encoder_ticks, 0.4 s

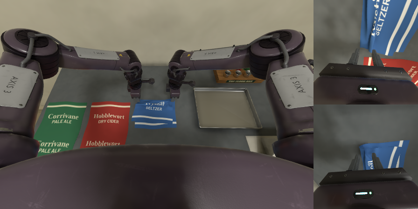R joints 88 15 -124 75 -56 6 62, 519 -94 74, 0 0 -100, -100 -1 0, 38. L joints 88 17 -124 76 -56 6 62, 517 113 74, 0 1 -100, -100 -1 0, 38. Torso joints 838. Base. Head 0 62. Camera 122 0 729, 47 0 -89, 0 -100 0
3045,2214,643,2896,1409,2117,2754,38,3052,2240,633,2915,1413,2116,2756,38,838,0,0,2048,2049,2753

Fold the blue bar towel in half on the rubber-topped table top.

3062,2221,652,2913,1393,2123,2759,38,3078,2244,627,2935,1407,2129,2768,38,838,0,0,2048,2051,2753
